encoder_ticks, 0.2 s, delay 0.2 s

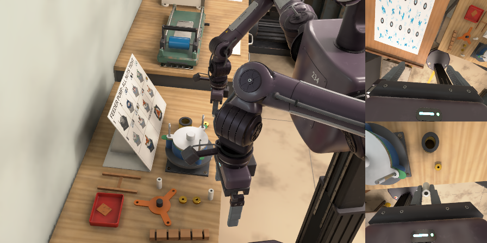R joints 65 97 -110 112 -45 -13 -66, 251 -454 145, 1 0 -100, -26 -97 0, 19. L joints 161 48 -142 112 -84 40 135, 414 297 542, 0 0 -100, 0 -100 0, 110. Torso joints 923. Base. Camera 611 836 1245, -13 -74 -66, -99 14 4
2783,3153,796,3322,1530,1906,1296,19,3880,2596,430,3324,1089,2508,3585,110,923,0,0,2048

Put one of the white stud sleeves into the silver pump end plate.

2854,3148,933,3428,1307,1914,1442,0,3880,2596,430,3323,1089,2508,3585,110,923,0,0,2048
